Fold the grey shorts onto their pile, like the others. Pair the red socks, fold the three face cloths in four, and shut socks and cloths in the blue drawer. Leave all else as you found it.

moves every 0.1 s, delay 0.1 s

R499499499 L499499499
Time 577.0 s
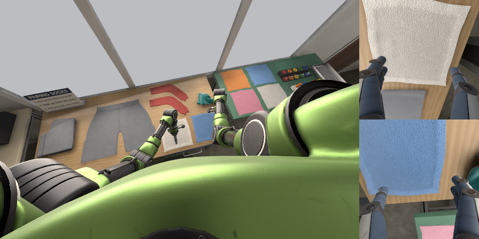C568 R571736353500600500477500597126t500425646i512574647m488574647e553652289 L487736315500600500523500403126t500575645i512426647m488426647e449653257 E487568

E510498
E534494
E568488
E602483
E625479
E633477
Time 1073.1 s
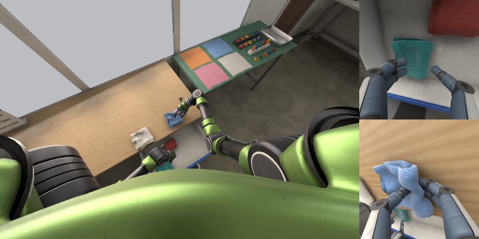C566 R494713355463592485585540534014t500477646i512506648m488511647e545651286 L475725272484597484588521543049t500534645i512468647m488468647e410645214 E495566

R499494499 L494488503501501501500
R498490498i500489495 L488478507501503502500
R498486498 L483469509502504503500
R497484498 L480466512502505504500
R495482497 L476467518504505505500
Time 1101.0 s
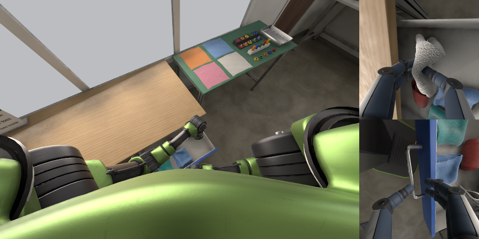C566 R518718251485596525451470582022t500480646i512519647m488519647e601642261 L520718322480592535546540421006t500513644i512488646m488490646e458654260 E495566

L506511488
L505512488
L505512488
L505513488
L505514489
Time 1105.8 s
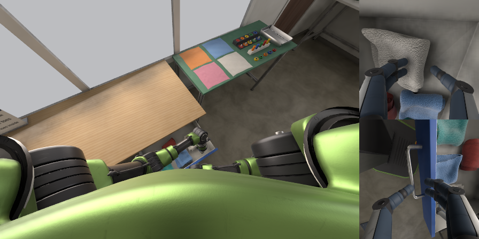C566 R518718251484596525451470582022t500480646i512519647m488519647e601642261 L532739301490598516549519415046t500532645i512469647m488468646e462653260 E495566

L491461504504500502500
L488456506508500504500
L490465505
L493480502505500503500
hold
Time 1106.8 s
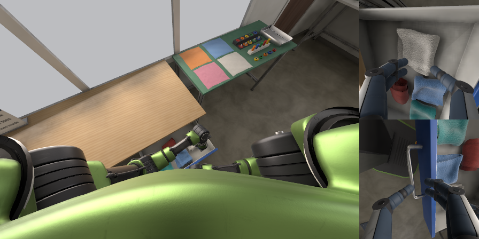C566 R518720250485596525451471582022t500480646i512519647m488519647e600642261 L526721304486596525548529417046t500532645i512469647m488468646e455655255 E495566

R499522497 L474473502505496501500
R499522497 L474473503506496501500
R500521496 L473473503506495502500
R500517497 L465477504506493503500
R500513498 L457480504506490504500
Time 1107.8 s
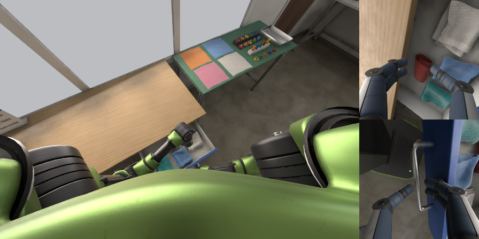C566 R518732249485595526452470582022t500480646i512519647m488519647e597644263 L497704308473590533563543435046t500532645i512469647m488468646e439656244 E495566

R499507500 L447484506506485504500
R499506499 L447488506505486503500
R499505499501500500500 L447491507505486501500
R499503499 L448494507504487500500
R499503499501500501500 L448495508504487499500
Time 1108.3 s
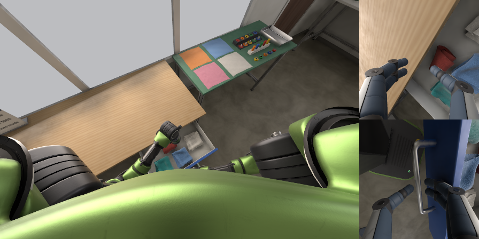C566 R518734249484595528452467581022t500480646i512519647m488519647e596644265 L473699311463587533574549453046t500532645i512469647m488468646e431655232 E495566

R499503499 L448496508504487499500
R500503500501500501500 L448496508504487499500
R500503500 L448496508504487499500
R499503500 L448496508504487499500
R499503499501500500500 L448496508504487499500
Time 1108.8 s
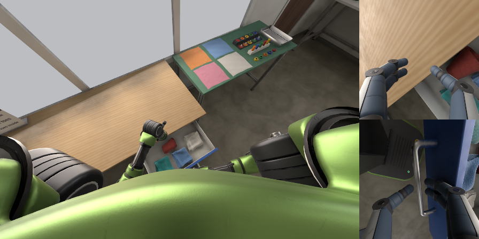C566 R518736249483594529452466581022t500480646i512519647m488519647e596644265 L454698315460586530581549468046t500532645i512469647m488468646e432653224 E495566

R499503499 L448496508504487499500
R500503500501500501500 L447496507504487499500
R500503500501500501500 L447496507504487499500
R500503500 L445496508503488499500
R499503500 L444497509502488498500
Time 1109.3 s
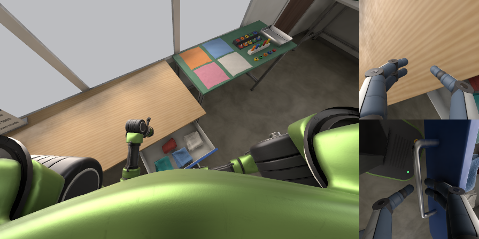C566 R517737249482594530452465581022t500480646i512519647m488519647e596644266 L433696318457586527587548486046t500532645i512469647m488468646e440653220 E495566

R499504500501500500500 L442498510502489498500
R499504501 L441498510502489497500
R500505501 L440498510502490497500
R500504501501500500500 L440497510502490497500
R500504500 L440497510502490497500
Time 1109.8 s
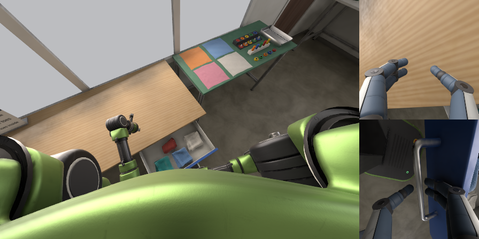C566 R517739250482593531452464580022t500480646i512519647m488519647e595645266 L409695322457587523590544501046t500532645i512469647m488468646e447655228 E495566

R499504500501500501500 L444497509502490498500
L459498506
L477499503
L492499500500498500500
L499499500500499500500
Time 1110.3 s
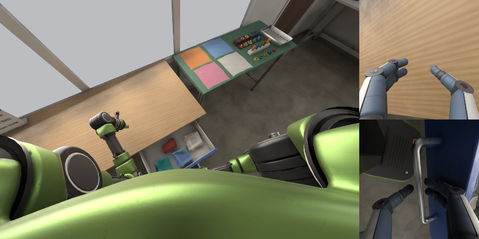C566 R517740250481593532453463580022t500480646i512519647m488519647e594645267 L392695325457588520590542510046t500532645i512469647m488468646e445656240 E495566

hold
hold
L500500499
Rt500505500i500495500m500495500
hold
Rt500506500i500494500m500494500
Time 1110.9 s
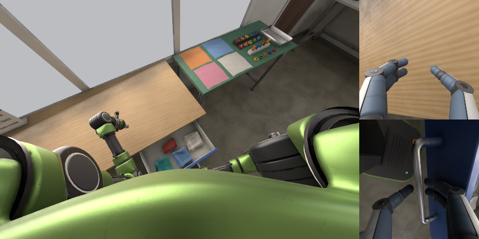C566 R517740250481593532453463580020t500481646i512518647m488518647e594645267 L392695325457588520590542511046t500532645i512469647m488468646e444656240 E495566

Rt500506500i500494500m500494500
Rt500506500i500494500m500494500
Rt500506500i500494500m500494500
Rt500506500i500494500m500494500
Rt500502499i500498499m500498499
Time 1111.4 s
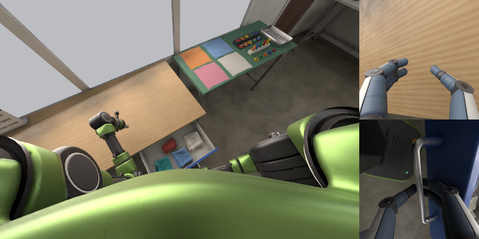C566 R517740250481593532453463580002t500490646i512509647m488509647e594645267 L392695325457588520590542511046t500532645i512469647m488468646e444656240 E495566

Rt500507496i500494497m500494497
Rt500515492i500488494m500488494
Rt500521488i500483492m500483492
Rt500520489i500484492m500484492
Rt500519489m500484492
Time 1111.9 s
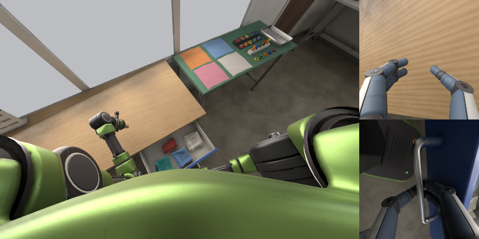C566 R517740250481593532453463580000t500498643i512503645m488503645e594645267 L392695325457588520590542511046t500532645i512469647m488468646e444656240 E495566

Ri500485492
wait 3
R500498499
hold
hold
R499498502
R498497504501499500500
R496497508501499501500
R493497512
R489498518502500501500
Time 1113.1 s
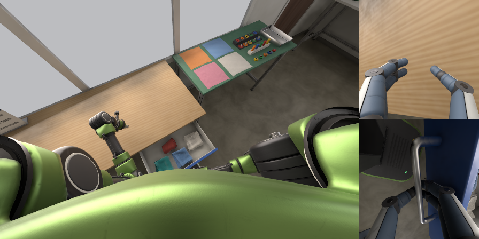C566 R516740252481593532452462579000t500497644i512501644m488501644e595645265 L392695325457588520590542511046t500532645i512469647m488468646e444656241 E495566

R486498522502500501500m500487493
R484498526503500501500i500487493
R481497530502500502500t500520488
R479497533503500502500
R477497536503500502500
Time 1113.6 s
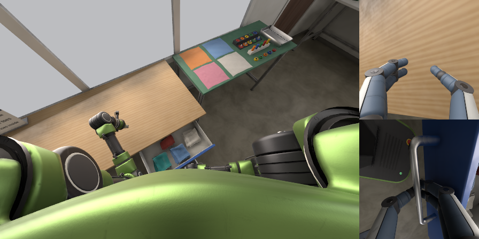C566 R511740262479591535453459578000t500496644i512501644m488501644e592647254 L392695325457588520590542511046t500532645i512469647m488468646e444656241 E495566

R476497538504500502500
R475497540504500503500
R475497541504500503500
R474497541504500503500
R474497541504500502500t500520488i500488493m500488493
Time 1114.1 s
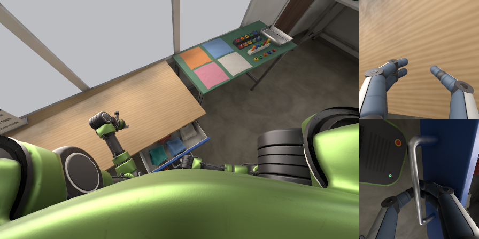C566 R502740276476589539454454576000t500496644i512500644m488500644e584650246 L392695325457588520590542511046t500532645i512469647m488468646e444656241 E495566

R474497540504500502500
R474496541504500502500t500519488
R474496541504500502500i500489493m500489493
R475496540503500502500
R476496538t500518488
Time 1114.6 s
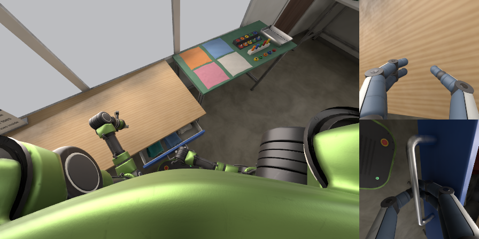C566 R494740291475586543455450574000t500496643i512500644m488500644e573653245 L392695325457588520590542511046t500532645i512469647m488468646e444656241 E495566

R478496534i500490494m500490494
R480496531
R482496527t500518489i500491494m500491494
R484496524t500517489
R487496520m500492494
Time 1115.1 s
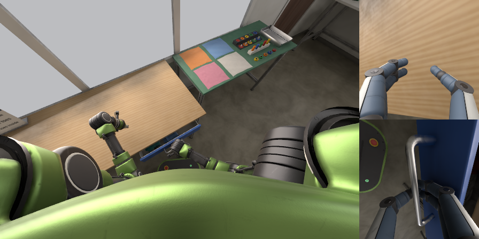C566 R488740301474586544455449574000t500495642i512500643m488500643e565655247 L392695325457588520590542511046t500532645i512469647m488468646e444656240 E495566

R489496516i500492495m500492495
R491496512t500517490
Rt500516490
Rm500493495
Ri500493495
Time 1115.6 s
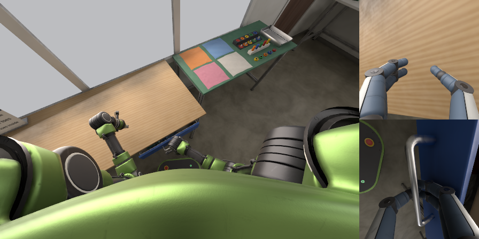C566 R485740305474586544455449574000t500495641i512500643m488500643e560656249 L392695325457588520590542511046t500532645i512469647m488468646e445656240 E495566

Rt500515490
Rm500493496
Ri500494496m500494496
hold
Rt500514491
hold
hold
R497495502t500514491i500495497m500495497
hold
Rt500513491
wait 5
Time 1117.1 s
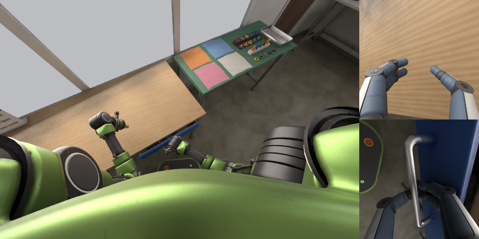C566 R485740305474586544455449574000t500494640i512500642m488500642e560656249 L392695325457588520590542511046t500532645i512469647m488468646e445656240 E495566

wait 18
Rt500514492
hold
hold
hold
hold
hold
hold
hold
hold
hold
hold
hold
hold
hold
hold
hold
R497495502
R496495504
R495495505
R494495507
R494495508
R493495509
R493495509
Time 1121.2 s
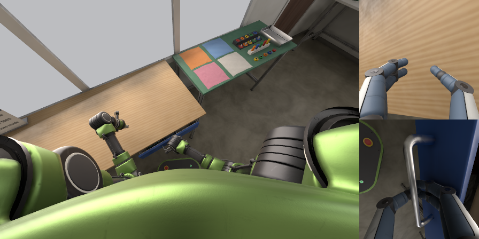C566 R484740307474586544455449574000t500494640i512500642m488500642e559656250 L392695325457588520590542511046t500532645i512469647m488468646e444656240 E495566

R493495509
R493495508
R493495508
R493495508
R493495509
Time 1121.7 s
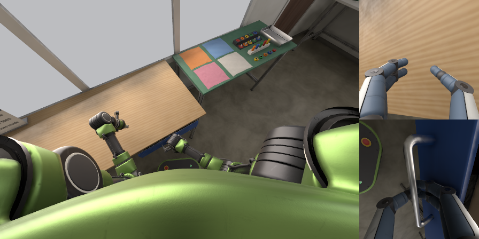C566 R483740308474586544455449574000t500494640i512500642m488500642e557656251 L392695325457588520590542511046t500532645i512469647m488468646e444656240 E495566

R493495509
R493495509
R493495509
R493495509
R493495509
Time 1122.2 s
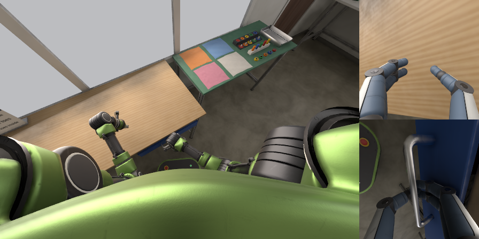C566 R482740311474586544455449574000t500494640i512500642m488500642e555656252 L392695325457588520590542511046t500532645i512469647m488468646e445656240 E495566

R493495509
R493495509
R493495509
R493495509
R493495508
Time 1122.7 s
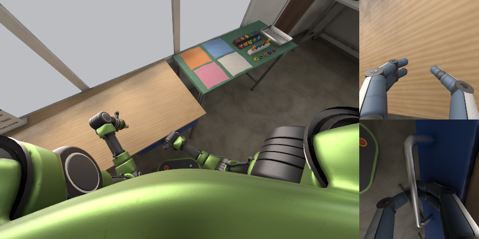C566 R480740313474586544455449574000t500494640i512500642m488500642e553656253 L392695325457588520590542511046t500532645i512469647m488468646e445656240 E495566

R493495508
R493495508
R493495509
R500500499500500500500t500516492i500494497m500494497
Rt500517492i500493497m500493497
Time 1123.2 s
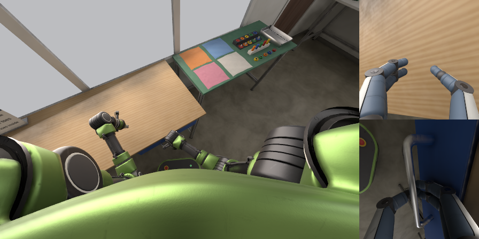C566 R480741314474586544455449574000t500494640i512500642m488500641e552656255 L392695325457588520590542511046t500532645i512469647m488468646e444656241 E495566

Rt500518492i500492497m500492497
hold
R499498501t500516493i500490496m500490496
Rt500517492i500489495m500489495
Rt500516492
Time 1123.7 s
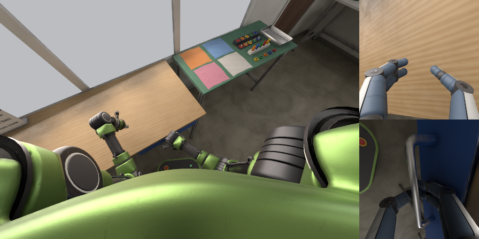C566 R480741313474586544455449574000t500497641i512501643m488501643e553656254 L392695325457588520590542511046t500532645i512469647m488468646e445656240 E495566

R499498500t500508496i500497498m500497498
R500498499t500492501i500511502m500511502
R501498498t500481503i500518503m500518503
R501498497t500479504i500519503m500519503
R501497497i500516503m500516503
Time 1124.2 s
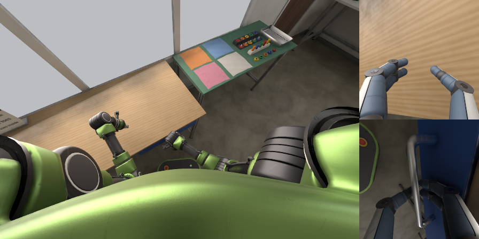C566 R481741312475586543455450574012t500482644i512511645m488511645e553656253 L392695325457588520590542511046t500532645i512469647m488468646e445656240 E495566

R500496498t500495501i500514502m500514502
R499495499i500512502m500513502
R499494500t500501500i500511502
R500490499t500501500
R501487497t500501500m500509501
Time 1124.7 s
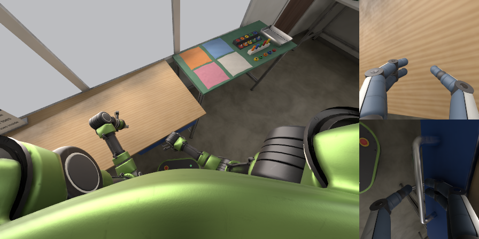C566 R481740311475586543455450574026t500477645i512520646m488519646e554656253 L392695325457588520590542511046t500532645i512469647m488468646e445656240 E495566

R502484495t500501500
R503484494t500501500m500506501
R504484493i500503500m500503501
R505485492i500497500m500499501
R504489494i500494499m500495499
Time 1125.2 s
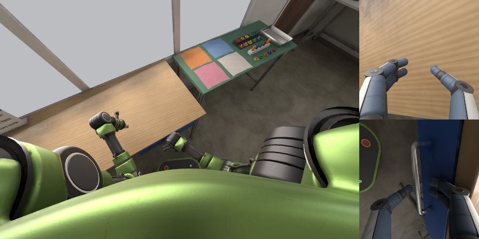C566 R483733309474586544455449574031t500478645i512526647m488526647e558656250 L392695325457588520590542511046t500532645i512469647m488468646e445656240 E495566

Rm500494499
R501498498
hold
hold
hold
hold
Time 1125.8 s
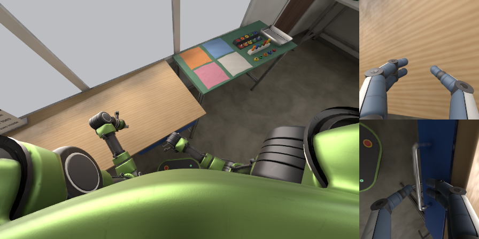C566 R483732308474586544455449574025t500478645i512521647m488521647e559656249 L392695325457588520590542511046t500532645i512469647m488468646e445656240 E495566

R501500499
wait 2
R504494496t500491500i500509500m500509500 L499498498t500509500i500491500m500492500
R507488493t500483500i500517500m500517500 L498497498t500517500i500482500m500483500
R510483491t500476500i500524500m500524500 L497496497t500524500i500476500m500476500
R511482490t500474500i500527500m500527500 L497496497t500524500i500475500m500473500
R511482490t500474500i500527500m500527500 L497496497t500527500i500473500m500473500
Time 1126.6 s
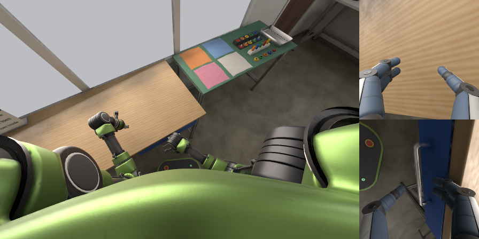C566 R486728306474586544455449574072t500455646i512544647m488544647e563655247 L391694324457588520590542511093t500556646i512446647m488445647e445656240 E495566

R511481490t500473500i500527499m500527499 L497496497t500517501m500482500
R513481493500501500500t500481500i500518500m500518500 L497497497t500509500i500489499m500490499
R514481496499503501500i500511500m500511500 L497497497t500504499
R516481498498504501500t500494500i500506500m500506500 L498497497m500499500
R516481500498504501500t500497500 L498496498
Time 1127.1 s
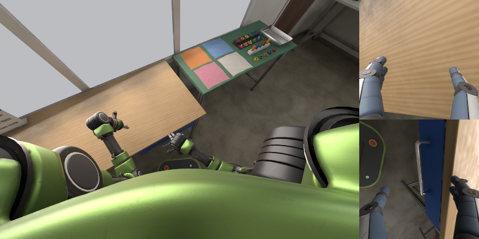C566 R491720303475587543457450575126t500427646i512573647m488572647e568654243 L390693324457588520590542511126t500574646i512426647m488426646e445656241 E495566

R516481500498504501500 L498496498t500501500
R516481500498504501500 L497497498
R516481500498505502500 L497497497
R516481500498505501500 L497497497
R516481500498505501500 L497496497
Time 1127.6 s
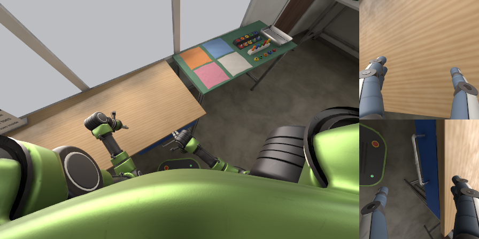C566 R497713303476587542463452579126t500425646i512574647m488574647e571653239 L389692323457588520590542511126t500575645i512426647m488426647e444656241 E495566

R516481500498504501500
R516481500498504501500 L497497498
R515482500498504501500 L498497498
R511486500499503501500 L498497498
hold
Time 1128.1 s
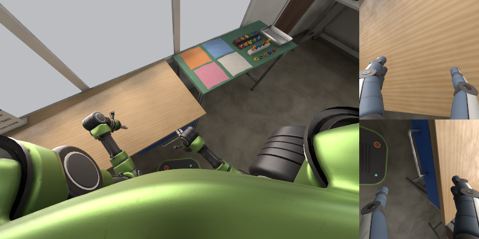C566 R503706304477588541468453582126t500425646i512574647m488574647e571652235 L387691322457588520590542511126t500575646i512426647m488426647e444656242 E495566

hold
hold
L500500499
hold
hold
hold
L502500499
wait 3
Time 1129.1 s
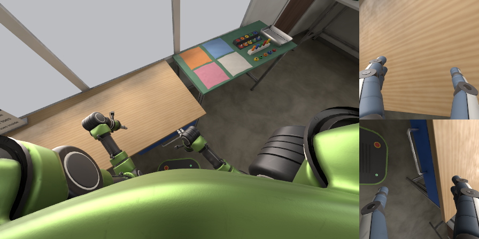C566 R504705304477588541469453583126t500425646i512574647m488574647e572652234 L387691322457588520590542511126t500575646i512426647m488426647e444656241 E495566

hold
hold
hold
hold
hold
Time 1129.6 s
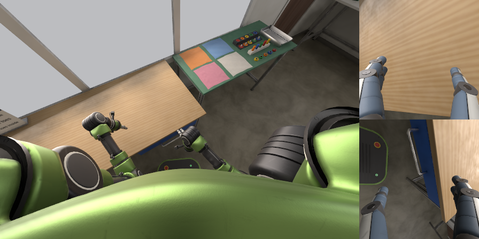C566 R504705304477588541469453583126t500425646i512574647m488574647e572652234 L388691322457588520590542511126t500575646i512426647m488426647e444656241 E495566

hold
hold
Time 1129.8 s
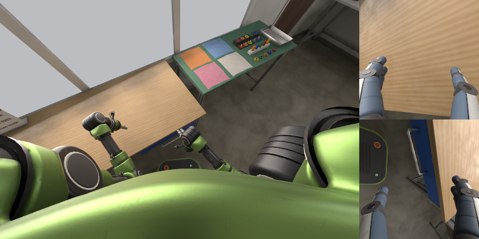C566 R504705304477588541469453583126t500425646i512574647m488574647e572652234 L388691322457588520590542511126t500575646i512426647m488426647e444656241 E495566

hold
hold
hold
hold
hold
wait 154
done
